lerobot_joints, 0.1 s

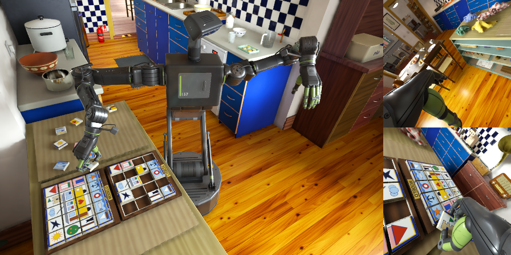R joints 101 89 -108 116 53 -68 69, 427 -467 58, 0 -1 -100, 84 -54 0, 26, tips 17 19 107, 16 76 108, 7 45 62, -10 42 56, -22 42 51. L joints 51 109 -15 115 106 -83 19, 325 430 311, 0 0 -100, -100 0 0, 96, tips 15 12 123, 21 -106 124, 4 -106 125, -13 -107 122, -28 -104 102. Torso joints 329. Base. Camera 1125 -138 813, -77 10 -62, 10 99 4
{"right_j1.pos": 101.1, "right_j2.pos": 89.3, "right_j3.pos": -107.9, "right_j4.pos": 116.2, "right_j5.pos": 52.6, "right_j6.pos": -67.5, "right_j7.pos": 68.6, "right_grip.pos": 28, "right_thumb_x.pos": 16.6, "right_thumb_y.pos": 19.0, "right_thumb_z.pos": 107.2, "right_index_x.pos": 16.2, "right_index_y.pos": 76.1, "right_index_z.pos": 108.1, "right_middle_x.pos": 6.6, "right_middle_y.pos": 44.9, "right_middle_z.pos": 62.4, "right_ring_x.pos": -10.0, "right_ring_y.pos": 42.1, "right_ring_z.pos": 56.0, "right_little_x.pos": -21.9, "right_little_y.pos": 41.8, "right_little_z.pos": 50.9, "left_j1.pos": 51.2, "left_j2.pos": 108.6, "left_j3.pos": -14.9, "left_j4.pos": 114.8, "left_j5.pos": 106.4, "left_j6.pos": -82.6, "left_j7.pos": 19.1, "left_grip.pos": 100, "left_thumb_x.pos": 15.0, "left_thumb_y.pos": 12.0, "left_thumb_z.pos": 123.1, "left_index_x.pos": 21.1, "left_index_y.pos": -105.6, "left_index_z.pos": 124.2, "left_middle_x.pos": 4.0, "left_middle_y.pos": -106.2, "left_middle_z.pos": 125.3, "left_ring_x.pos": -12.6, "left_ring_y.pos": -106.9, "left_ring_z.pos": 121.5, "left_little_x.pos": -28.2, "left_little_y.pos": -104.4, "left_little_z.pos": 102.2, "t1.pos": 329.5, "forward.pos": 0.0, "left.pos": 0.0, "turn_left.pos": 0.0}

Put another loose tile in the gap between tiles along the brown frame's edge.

{"right_j1.pos": 101.9, "right_j2.pos": 80.4, "right_j3.pos": -110.3, "right_j4.pos": 117.3, "right_j5.pos": 50.3, "right_j6.pos": -76.9, "right_j7.pos": 86.2, "right_grip.pos": 12, "right_thumb_x.pos": 17.2, "right_thumb_y.pos": 30.3, "right_thumb_z.pos": 104.2, "right_index_x.pos": 18.0, "right_index_y.pos": 64.2, "right_index_z.pos": 104.1, "right_middle_x.pos": 6.6, "right_middle_y.pos": 44.9, "right_middle_z.pos": 62.3, "right_ring_x.pos": -10.1, "right_ring_y.pos": 42.4, "right_ring_z.pos": 55.9, "right_little_x.pos": -21.5, "right_little_y.pos": 41.8, "right_little_z.pos": 50.7, "left_j1.pos": 51.7, "left_j2.pos": 108.7, "left_j3.pos": -15.8, "left_j4.pos": 115.0, "left_j5.pos": 106.4, "left_j6.pos": -82.2, "left_j7.pos": 19.0, "left_grip.pos": 100, "left_thumb_x.pos": 15.0, "left_thumb_y.pos": 12.0, "left_thumb_z.pos": 123.1, "left_index_x.pos": 21.1, "left_index_y.pos": -105.6, "left_index_z.pos": 124.2, "left_middle_x.pos": 4.0, "left_middle_y.pos": -106.2, "left_middle_z.pos": 125.3, "left_ring_x.pos": -12.6, "left_ring_y.pos": -106.9, "left_ring_z.pos": 121.5, "left_little_x.pos": -28.2, "left_little_y.pos": -104.3, "left_little_z.pos": 102.2, "t1.pos": 331.5, "forward.pos": 0.2, "left.pos": 0.1, "turn_left.pos": 0.0}
